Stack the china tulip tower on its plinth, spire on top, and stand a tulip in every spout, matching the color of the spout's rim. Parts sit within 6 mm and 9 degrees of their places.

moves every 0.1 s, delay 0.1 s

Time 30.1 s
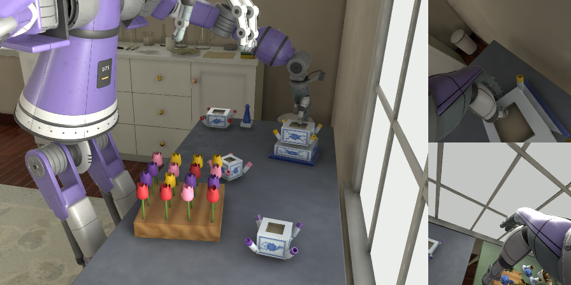C523 R501523401501600500588499453096t515488623i521606624m504606625r487607622e420516389 L583628589486594469457466416016t515470624i523439625m503440625r490457556e511541599

L500503499
L500503500
Lt501467486m502517491
hold
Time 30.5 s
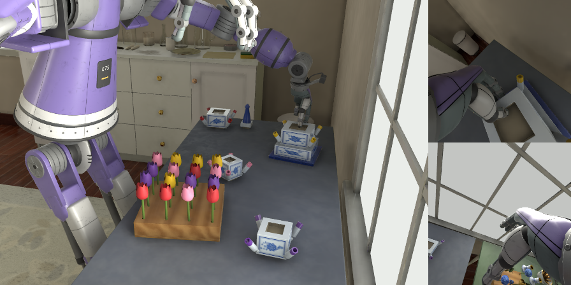C523 R501523401501600500588499453096t515488623i521606624m504606625r487607622e420516389 L583629589485594470458467416016t515471625i523440625m503440625r490457556e512543597

hold
L500499500
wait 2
L500499500
L500498500
hold
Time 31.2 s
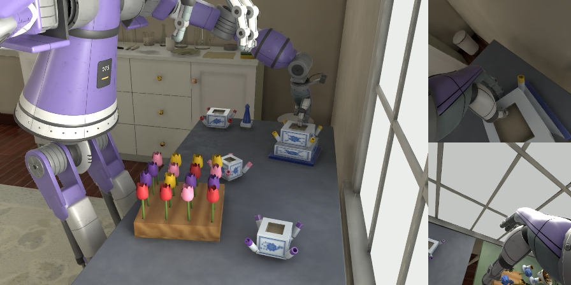C523 R501523401501600500588499453096t515488623i521606624m504606625r487607622e420516389 L583629589485594470458467416016t515471624i524440625m506439625r490457556e512543597

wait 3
L500500500500500500500t500481494i499507498m500510496
Lt500498500i500501500m500501500
Lt500501500i500499500m500499500
Lt500501500i500498500m500498500
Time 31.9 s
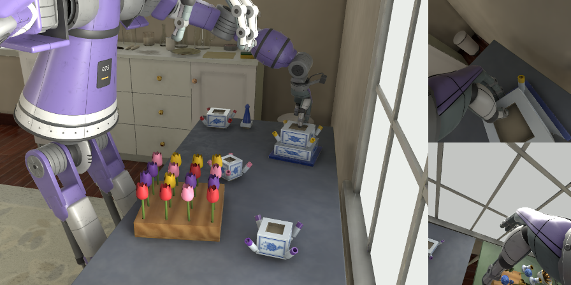C523 R501523401501600500588499453096t515488623i521606624m504606625r487607622e420516389 L583629589485594471458467415018t515472625i524439625m506439625r490457556e512543597

Lt500501500i500498500m500498500
Lt500502500i500497500m500497500
Lt500506499i500492500m500492500r500501503
Lt500505499m500492500r500501505
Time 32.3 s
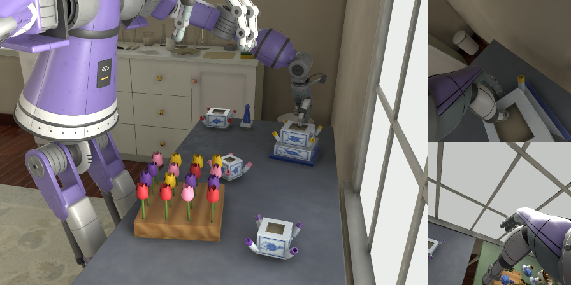C523 R501523401501600500588499453096t515488623i521606624m504606625r487607622e420516389 L583629589485594470458467416024t515475625i524436625m506436625r490457556e512543597

Lt500503499r500501505
Lt500499500i500498500r500501505
Lt500499500r500501505
Lr500501504
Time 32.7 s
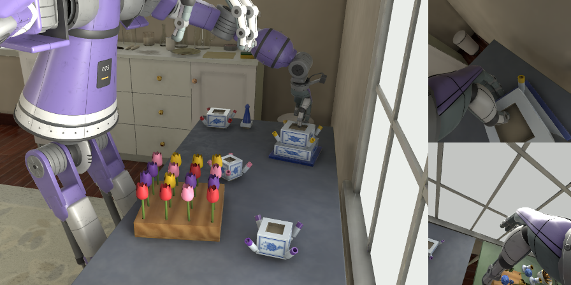C523 R501523401501600500588499453096t515488623i521606624m504606625r487607622e420516389 L583629589485594470458467416034t515478624i524430625m506429625r490459563e512543597

hold
hold
L500497500
L499491500
L499480501
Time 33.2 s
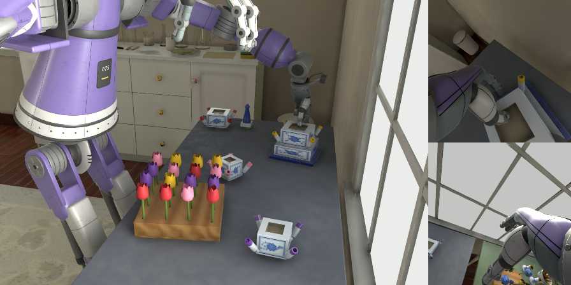C523 R501523401501600500588499453096t515488623i521606624m504606625r487607622e420516389 L583629589485594470458467416034t515478624i524429625m506429625r490459566e512542597

L499467503500501500500
L499461512500504499500t500505500i500494500m500494500
L498467529501510498500t500511500i500488500m500489500
L496474543502514497500t500516500i500484500m500484500
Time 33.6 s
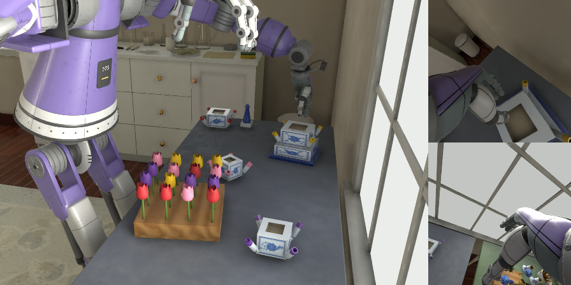C523 R501523401501600500588499453096t515488623i521606624m504606625r487607622e420516389 L582617591485594471456467417036t515479624i524428625m506428625r490459566e510536603

L495480548501515496500t500518500i500482500m500483500
L496481549501516496500t500518500i500484500m500482500
L496481551502517496500t500517499i500486500m500483500
L494483549502517496500
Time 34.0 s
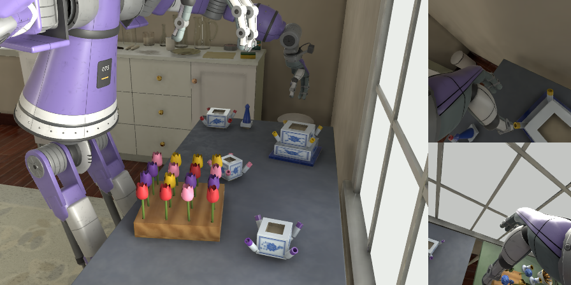C523 R501523401501600500588499453096t515488623i521606624m504606625r487607622e420516389 L581607611484596476437472428077t515499624i524407625m506407626r490459566e502527612

L490484549502517495500t500506499i500496500
L483489544502517495500i500497500
L474496535503518496500
L464503525503518496500
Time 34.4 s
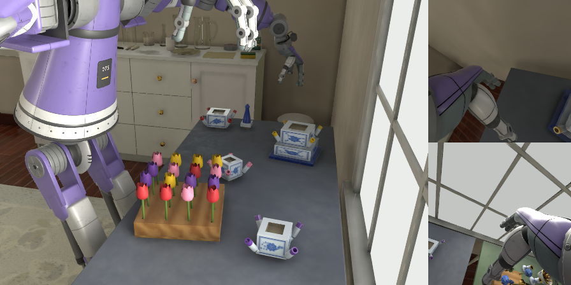C523 R501523401501600500588499453096t515488623i521606624m504606625r487607622e420516389 L577601631486597483419479445096t515511623i524397625m506396626r490459566e495520618

L457510515502517496500e474477512
L451515510501517496500
L449517508501517496500
L449516509502516496500
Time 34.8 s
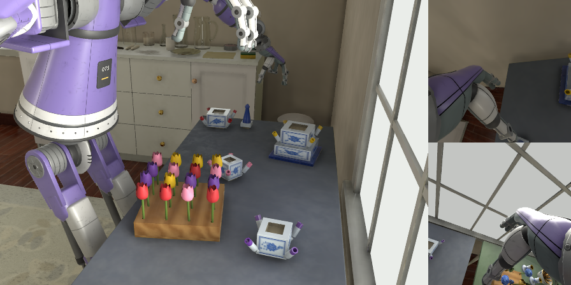C523 R501523401501600500588500453096t515488623i521606624m504606625r487607622e420516388 L559605640488599490406486468096t515511623i524396625m506396626r490459566e484510623

L448517508502516496500
L448518507502517497500
L446519507502517497500
L448519506502517496500
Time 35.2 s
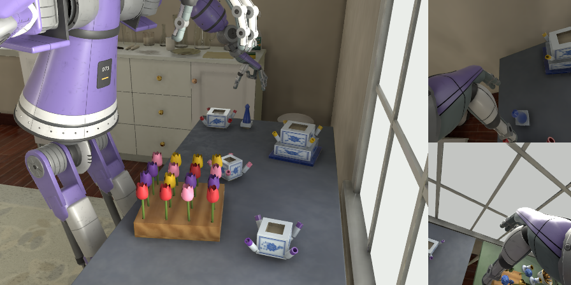C523 R501523401501600500588499453096t515488623i521606624m504606625r487607622e420516388 L538611644493600495401493490096t515511623i524396625m506396626r490459566e465512628

L450519505502517496500
L453521505501516497500
L461524505501513498500
L474525504501509498500
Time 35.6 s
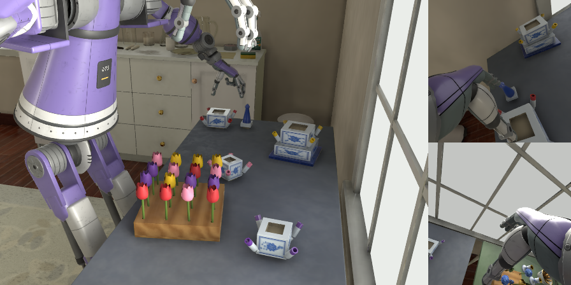C523 R501523401501600500588499453096t515488623i521606624m504606625r487607622e420516388 L517620647498600499401498514096t515511623i524396625m506396626r490459566e440528628

L487523502501505499500
L496515501
L499507500
hold
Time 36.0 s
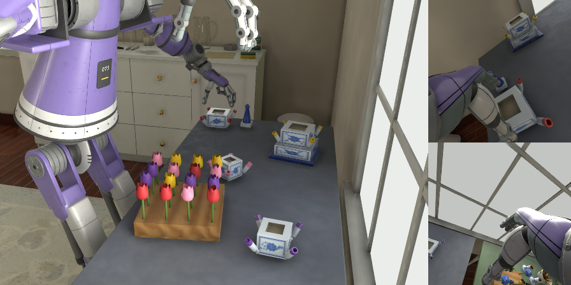C523 R501523401501600500588499453096t515488623i521606624m504606625r487607622e420516388 L509629648500600500403500523096t515511623i524396625m506396626r490459566e435539624

hold
hold
L502505500
L502512500500501500500
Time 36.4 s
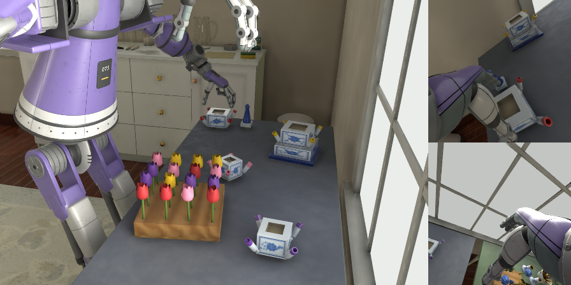C523 R501523401501600500588499453096t515488623i521606624m504606625r487607622e420516388 L509630648500600500403500522096t515511623i524396625m506396626r490459566e436539624

L502517500
L501519500
L500517500
L499513500
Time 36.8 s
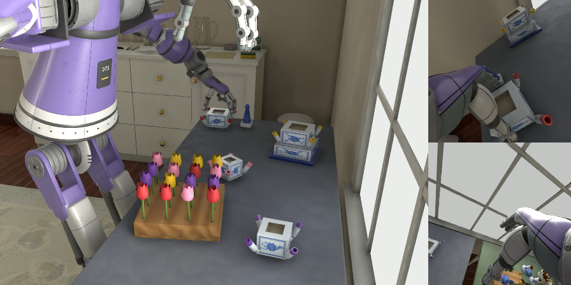C523 R501523401501600500588499453096t515488623i521606624m504606625r487607622e420516388 L510637647500600500403500523096t515511623i524396625m506396626r490459566e438545623

L500507500
L500503500
hold
Lt500493501i500504500m500502499
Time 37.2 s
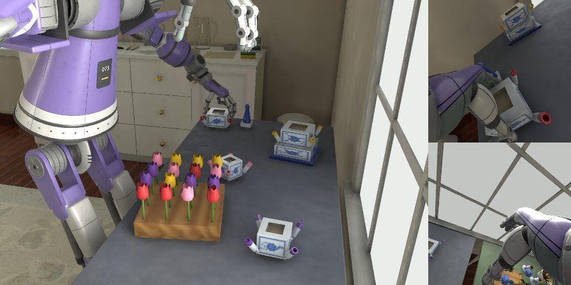C523 R501523401501600500588499453096t515488623i521606624m504606625r487607622e420516388 L510640647500600500403500523096t515511623i524396625m506396626r490459566e439548622

Lt500491501i500509500m500508499
Lt500492501i500512500m500512500
Lt500494500i500505500m500506500
Lt500497500i500499500m500506500
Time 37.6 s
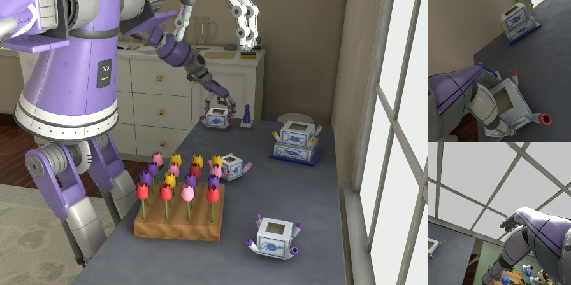C523 R501523401501600500588499453096t515488623i521606624m504606625r487607622e420516388 L510640647500600500403500523083t515503624i524406625m506405625r490459566e439548622

Lt500490501i499505501m500503500
Lt500476501i499514501m500511500r500500498
Lt501462498i499520500m500518499r500500497
Lt502462497
Lt502463497i499519500m500518498r500500497
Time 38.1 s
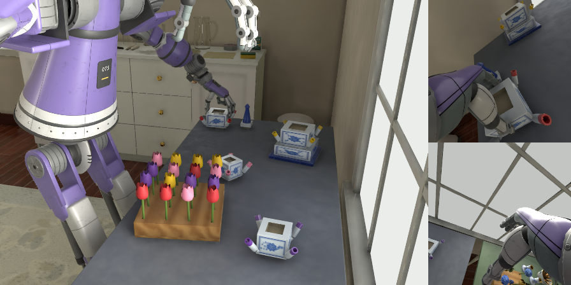C523 R501523401501600500588499453096t515488623i521606624m504606625r487607622e420516388 L510640647500600500403500523079t515500624i524407625m506406625r490459563e439548622

Lt502465497i499518500m500517498r500500497
Lt502467498m500516499
Lt502468498i499517500r500500497
Lt502469499m499515499
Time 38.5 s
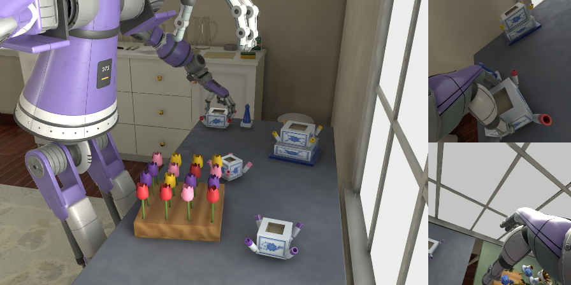C523 R501523401501600500588499453096t515488623i521606624m504606625r487607622e420516388 L510640647500600500403500523079t515500624i524407625m507406625r490459560e439548622

Lt502470499i499516500r500499497
Li499515500m499514499
L500499500t501471499
L500496500r500499499
L500492500e498491503
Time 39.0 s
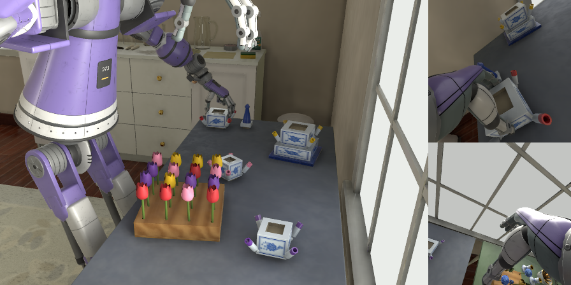C523 R501523401501600500588499453096t515488623i521606624m504606625r487607622e420516388 L510640647500600500403500523079t515500624i524407625m506406625r490458557e439548622

L500483500t501472499i499515501r500499499e496483506
L500476500m500513499
L501473500
L501478500m500514499
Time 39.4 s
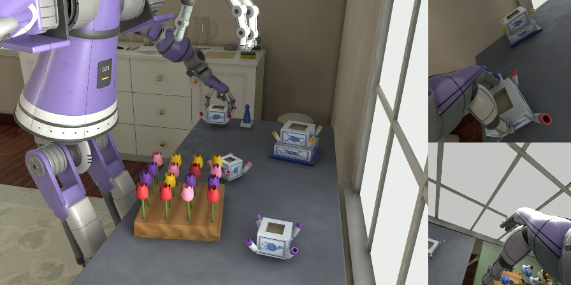C523 R501523401501600500588499453096t515488623i521606624m504606625r487607622e420516388 L510634648500600500403500523079t515500624i524406625m506406625r490457556e437542624

L500488500t501471499
hold
hold
L501490499
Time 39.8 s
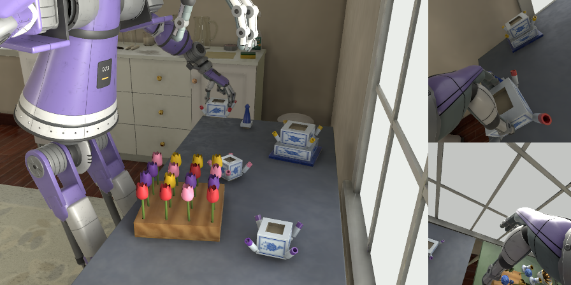C523 R501523401501600500588499453096t515488623i521606624m504606625r487607622e420516388 L510628648500600500403500523079t515500624i524406625m506406625r490457556e436538625

L502480498500501500500
L504469496500502500500t501470499i499516500m500515499
L508461492499502500500
L517461483499503500500e505466506
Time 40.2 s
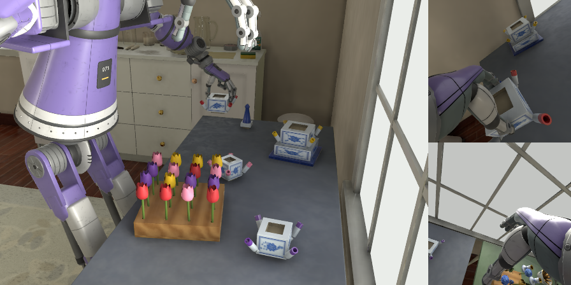C523 R501523401501600500588499453096t515488623i521606624m504606625r487607622e420516388 L511621647500600500403500525079t515500624i524406625m506406625r490457556e435532626

L527467474500503500500
L534478467500503500500
L537489463500503500500
L538495463500503500500
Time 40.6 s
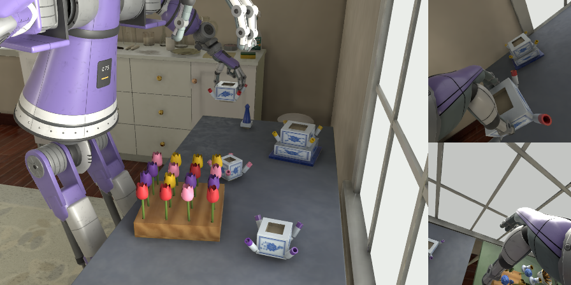C523 R501523401501600500588499453096t515488623i521606624m504606625r487607622e420516389 L521608637500600500404500529079t515501624i524407625m507406625r490457556e440519628

L539496463500503500500
L539496463500503499500
L538497462500503499500
L538497463t502471499m499514499
